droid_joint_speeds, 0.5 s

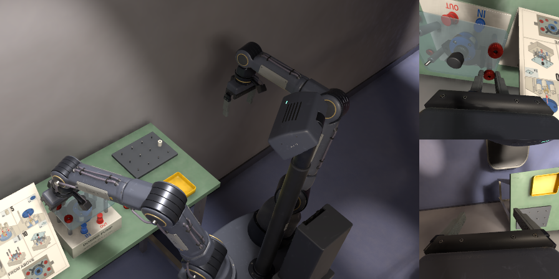R joints -27 6 -15 84 -18 95 11, 396 -243 256, 0 0 -100, 0 100 0, 110. L joints 21 10 -1 88 -15 57 -13, 469 440 148, 31 4 -95, -13 99 0, 24. Torso joints 433. Base. Camera -464 889 1479, 46 -54 -71, -67 -73 12

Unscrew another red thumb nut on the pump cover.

[0.00, 0.00, 0.00, 0.00, 0.00, 0.00, 0.00, 0.00, -0.74, 0.13, -0.55, -0.02, -0.53, 0.17, 2.19, 1.00, 0.000, 0.000, 0.000, 0.000]
